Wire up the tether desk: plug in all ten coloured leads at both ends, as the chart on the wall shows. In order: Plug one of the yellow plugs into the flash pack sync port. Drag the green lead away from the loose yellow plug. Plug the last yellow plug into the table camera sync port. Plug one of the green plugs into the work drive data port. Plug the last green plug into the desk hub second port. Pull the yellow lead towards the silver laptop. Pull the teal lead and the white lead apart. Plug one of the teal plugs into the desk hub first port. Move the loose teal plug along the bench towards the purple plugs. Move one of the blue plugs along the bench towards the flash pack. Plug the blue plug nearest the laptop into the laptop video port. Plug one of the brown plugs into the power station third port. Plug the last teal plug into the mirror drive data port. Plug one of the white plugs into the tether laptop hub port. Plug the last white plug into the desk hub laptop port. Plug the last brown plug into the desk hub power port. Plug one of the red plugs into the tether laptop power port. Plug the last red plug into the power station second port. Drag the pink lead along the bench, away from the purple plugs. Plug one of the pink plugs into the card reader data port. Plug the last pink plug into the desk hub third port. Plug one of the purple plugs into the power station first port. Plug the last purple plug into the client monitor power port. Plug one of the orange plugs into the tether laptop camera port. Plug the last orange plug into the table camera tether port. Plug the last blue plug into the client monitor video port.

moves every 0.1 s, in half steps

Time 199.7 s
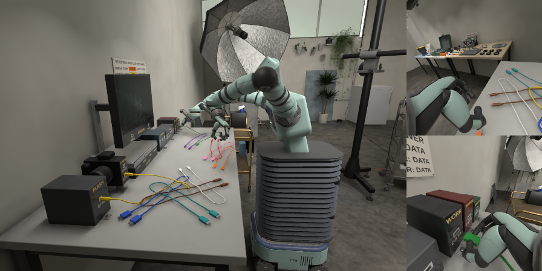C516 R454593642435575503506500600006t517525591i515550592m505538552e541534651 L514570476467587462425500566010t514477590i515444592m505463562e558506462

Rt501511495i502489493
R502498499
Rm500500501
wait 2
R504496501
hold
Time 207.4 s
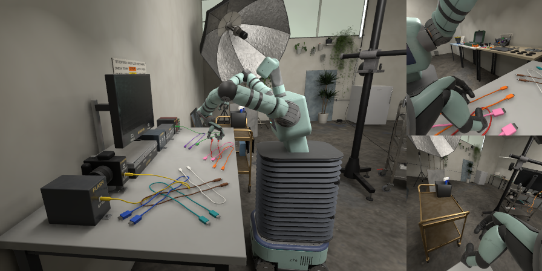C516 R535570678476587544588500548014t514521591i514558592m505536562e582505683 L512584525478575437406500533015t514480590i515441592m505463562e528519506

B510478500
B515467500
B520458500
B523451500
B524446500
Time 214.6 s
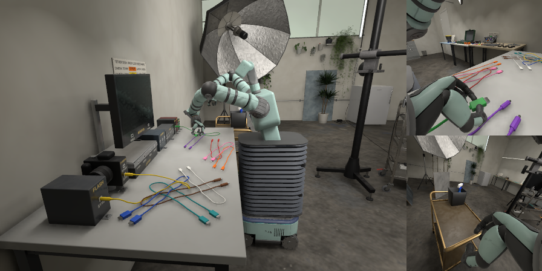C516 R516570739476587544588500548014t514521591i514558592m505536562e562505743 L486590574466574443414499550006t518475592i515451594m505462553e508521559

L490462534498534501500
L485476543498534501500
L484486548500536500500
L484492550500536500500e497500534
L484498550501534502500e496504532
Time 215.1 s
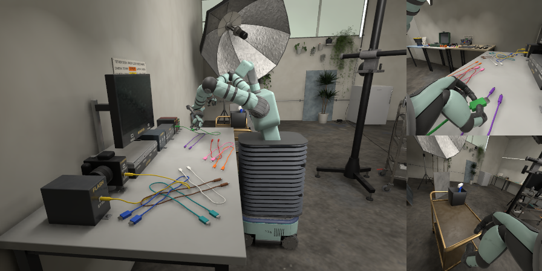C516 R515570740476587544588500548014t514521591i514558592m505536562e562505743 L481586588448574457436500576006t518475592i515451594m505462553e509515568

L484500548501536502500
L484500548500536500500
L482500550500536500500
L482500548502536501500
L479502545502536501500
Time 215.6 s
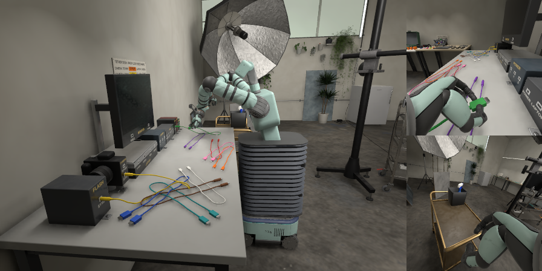C516 R515570740476587544588500548014t514521591i514558592m505536562e562505743 L475587603436574477465499594006t518475592i515451594m505462553e510514578

L474504542500536500500
L469506539500536500500
L463508531502536501500
L457512524502536501500
L452514513502536501500
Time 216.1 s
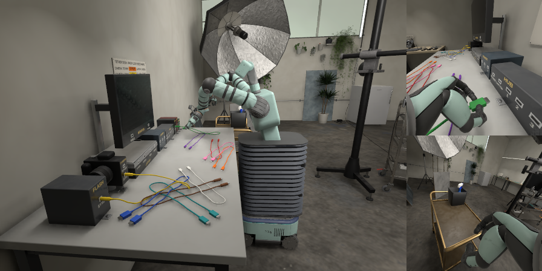C516 R515570740476587544588500548014t514521591i514558592m505536562e562505743 L464590613432574500499499600006t517475592i515451594m505462553e509516580

L448516506502534501500
L452516500501524502500
L460512496501514502500
L472508497
L485502498
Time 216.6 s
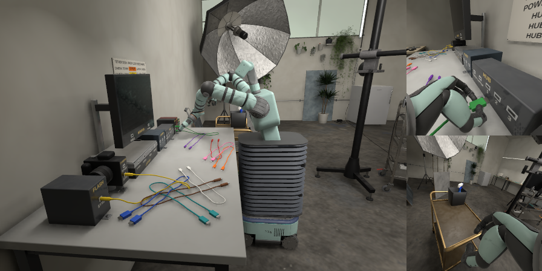C516 R515570740476587544588500548014t514521591i514558592m505536562e562505743 L453594615433573511515499599006t517475592i515451594m505462553e507521577

L496498499500502500500
L499498498
hold
hold
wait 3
L496496499499498498500
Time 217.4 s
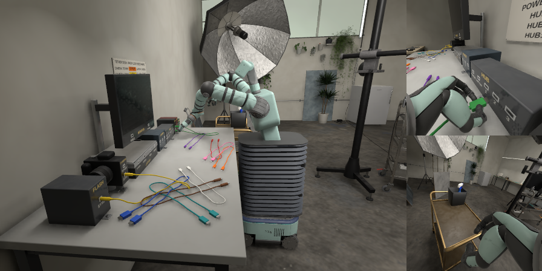C516 R515570740476587544588500548014t514521591i514558592m505536562e562505743 L453594615433573511516499599006t517475592i515451594m505462553e507521577

L490496501498496494500
L488496501498496494500
L488496501497496495500
L490496501
L493496498
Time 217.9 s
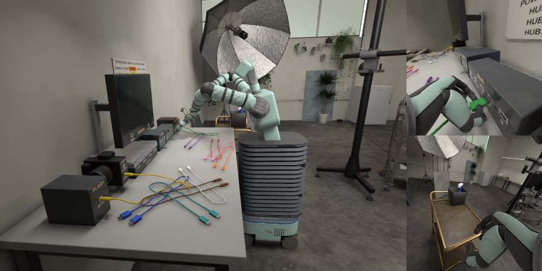C516 R515570740476587544588500548014t514521591i514558592m505536562e562505743 L449594615436577507513501599006t517475592i515451594m505462553e507523580

L495496497
L494496500
L492496500502496499500
L492496500504494499500
hold
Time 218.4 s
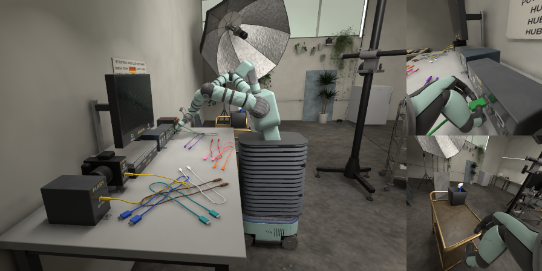C516 R516570740476587544588500548014t514521591i514558592m505536562e562505743 L448594615437577507510499600006t516475592i515451594m505462553e506524580

L494498500
hold
hold
L492498500500498500500
L490496501502496501500t503474482
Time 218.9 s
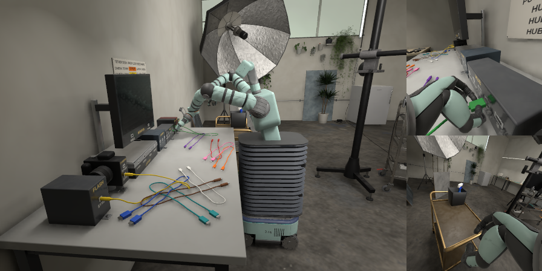C516 R516570739476587544588500548014t514521591i514558592m505536562e562505743 L447594615437577506509499600006t516475592i515451594m505462553e506524581

L490496501502496501500
L488498501502496499500
L486498502
L484498502502498501500
L486500502
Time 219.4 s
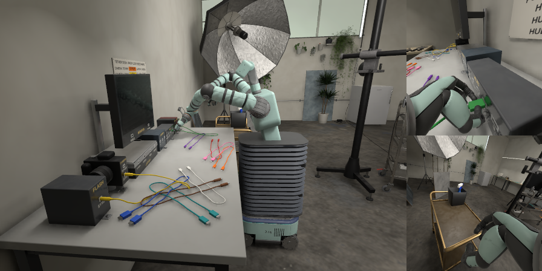C516 R516570739476587544588500548014t514521591i514558592m505536562e562505743 L446594616436577505505497600006t514475592i515451594m505462553e506525582

L488498501
hold
hold
hold
R493500483500492500500t501505500i501494500 L492498500t502486493i503516491
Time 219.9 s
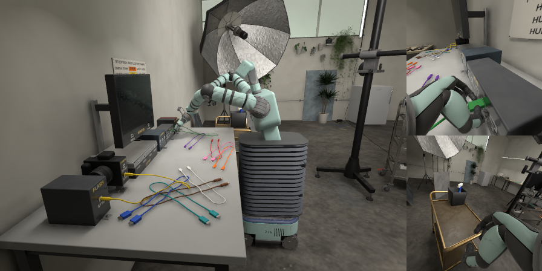C516 R515570739476587544587500548014t514521591i514558592m505536562e562505743 L445594616436577505505497600006t514475591i515450594m505462553e506525582

R491502465499484498500 L496498499t501500500i500501500
R488504456498474499500t500504500i501494500 L499498498t500501500i500499500
R486504448498466499500t500502500i501494500 L502498499t500502500i500498500
R487504445498466499500i501494500 L506496498t500503500i500498500
R490502447498466499500t500502500 L510492497t500503500i500498500
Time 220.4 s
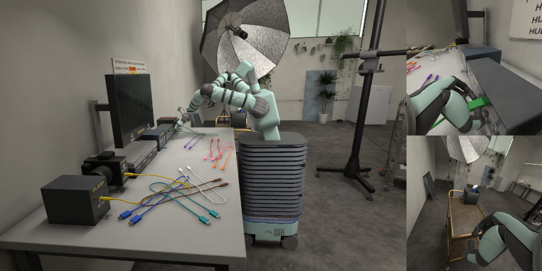C516 R511572726467588534571499571003t515526591i516548592m505536562e556504739 L446594616436577506505497600010t513477591i515448595m505462553e506525582

R490502447498464499500t500503500 L515484496t500507500i499491497m500501503
R488502447498464499500t500503500 L527472493t500503499i499493497m500500505
R488502447498464499500t500504500 L545454484499496498500t500500499i499496498m500500505
R488504447498464499500t500500499i500499499 L562442469499490496500i500500499m500500505e515456465
R488504447498464499500t500503498i500496498m500500499 L564450445499482496500t501498500i500501500m500501504e517458456
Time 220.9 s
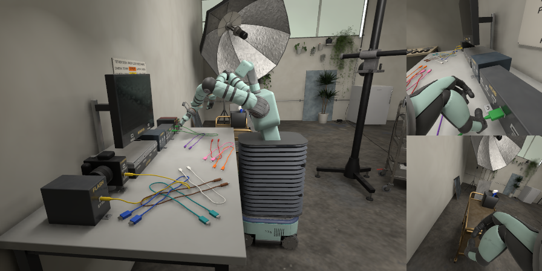C516 R506574711459589520542499591000t515530590i516546592m505536562e551503734 L457583611437577503501497600015t513480590i514441592m505463559e509516576

R485502446498464499500t500500499i500500499m500500501 L557464427500474494500m500501504
R484502446499464496500t500503499i500498499m500500499 L550472416500468494500
R486504448499464496500t500501501i500502501m500500501 L549478412500466494500
R486504448498464499500t500501501 L548480410500468492500
R486504448498464499500 L546480409500468492500
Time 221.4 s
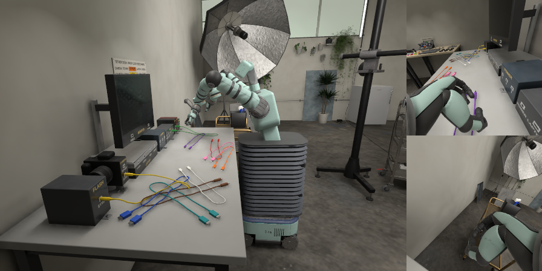C516 R501576696457590504508500600000t515532590i516546592m505536562e546502728 L470577587443581486473497596014t514479591i514442592m505464562e515507560

R486502448499464498500 L546482409500468492500
R486502448499464498500 L546482409500468494500
R486504448499464498500 L546484409500466494500
R486504448499464498500 L543486408500466494500
R486504448499464498500 L542488408500468494500
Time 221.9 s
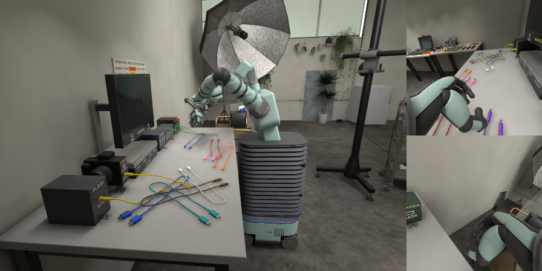C516 R497578680460591490474499597000t515532590i516546592m505536563e541503723 L482574561453584472445498584014t514479591i514442592m505464562e524503542

R485504450499464498500 L543488408500468494500
R485504450499464498500 L543488406502468493500e542508435
R486504450499464498500 L540488410502470493500e542520433
R484502448499464498500 L533490429501476496500
R482504449501464498500 L524492450499484498500
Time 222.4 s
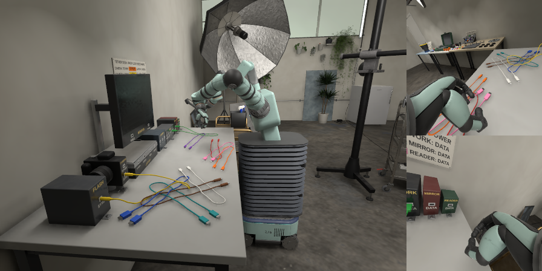C516 R492580665469592478442500582000t515532590i516546592m505536563e537504718 L492571538466587464426498568014t514479591i514442592m505464562e536506524

R483504451501464498500 L512494476
R485504450500464500500 L505496495
R485504450500464500500
R485502450499464498500
R485502450499464498500
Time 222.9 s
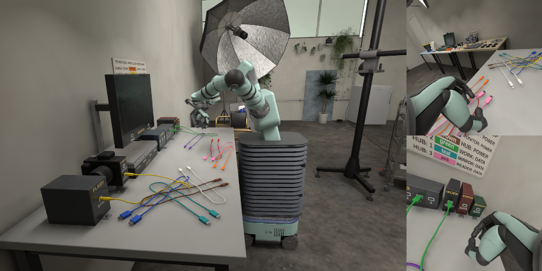C516 R487582650480593471418500557000t515532590i516546592m505536563e532507714 L493571536466587463425499566014t514479591i514442592m505464562e538506522

R485504450500464500500
R484504448502464499500
R483502451502466499500
R486502456500472500500
R489502468498482501500
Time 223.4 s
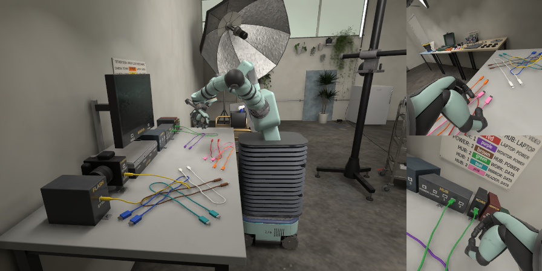C516 R483584636490594468405500530000t515532590i516546592m505536563e528512710 L493571536466587463425499566014t514479591i514442592m505464562e538506522

R495500483498490501500
hold
hold
hold
hold
hold
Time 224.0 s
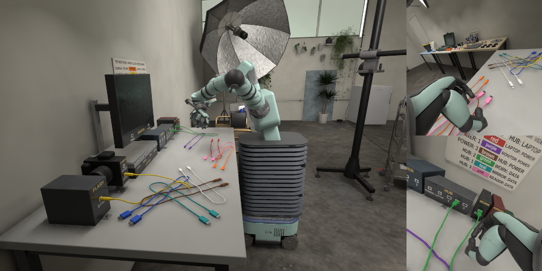C516 R482584635491594467404500527000t515532590i516546592m505536563e527513709 L493571536466587463425499566014t514479591i514442592m505464562e538506522

R501498504 L501496504
hold
R501498504
hold
hold
hold
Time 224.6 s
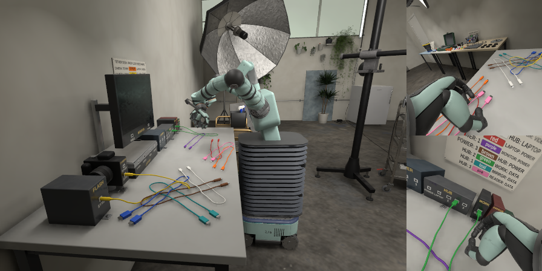C516 R482584635491594467404500527000t515532590i516546592m505536563e527513709 L493571536466587463425499566014t514479591i514442592m505464562e538506523

B500503500
B499509500
B499515500
B499521500
B498527500
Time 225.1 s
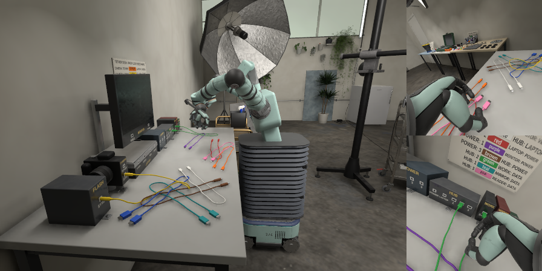C516 R482584628491594467404500527000t515532590i516546592m505536563e527513703 L493571529466587463425499566014t514479591i514442592m505464562e538506516

B497533500
B497539500
B497544500
B497549500
B496553500
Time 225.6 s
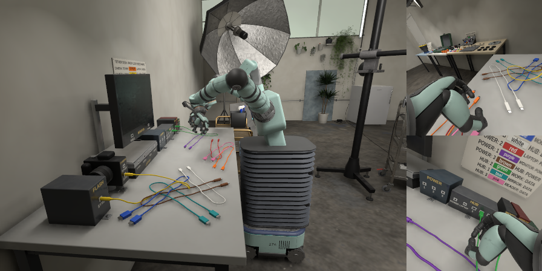C516 R481584604491594467404500527000t515532590i516546592m505536563e526513680 L492571505466587463425499566014t514479591i514442592m505464562e537506493

B495557501
B495560501
B496563500
B495566500
B495569500
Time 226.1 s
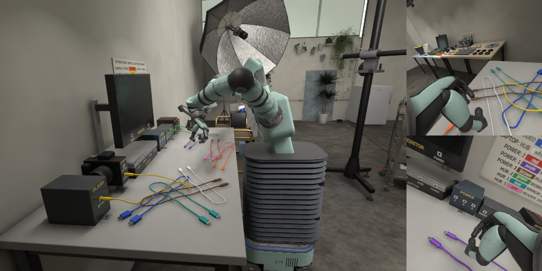C516 R480584568491594467404500527000t515532590i516546592m505536563e525513646 L491571469467587463425499566014t514479591i514442592m505464562e536506459

B495570500
B495570501
B495571501
B495571500
L502496501 B495570500
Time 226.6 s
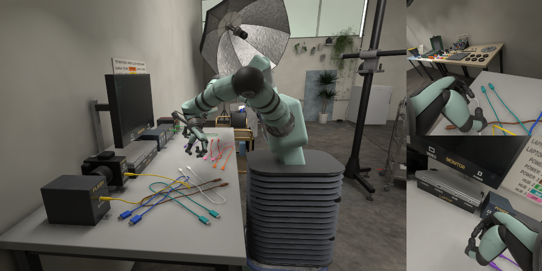C516 R478584528491594467404500527000t515532590i516546592m505536563e523513606 L489571429467587463425499566014t514479591i514442592m505464562e534506419

B495568500
B495567500
B495565500
B495562500
B496557501
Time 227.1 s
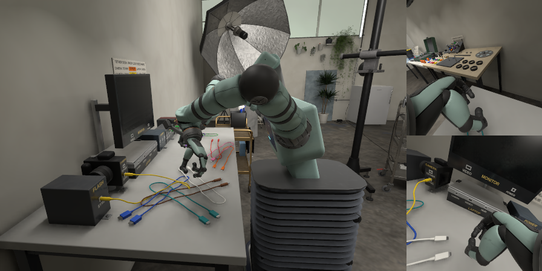C516 R477584491491594467404500527000t515532590i516546592m505536563e522513569 L488571392467587463425499566014t514479591i514442592m505464562e533506382

B496554501
B496550500
B497545500
B497540500
B497534500
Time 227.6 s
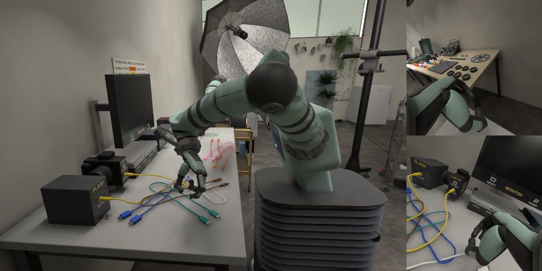C516 R476584466491594467404500527000t515532590i516546592m505536563e521513542 L487571367467587463425499566014t514479591i514442592m505464562e532506355

B498529500
B498523500
B499516500
B499510500
B500505500
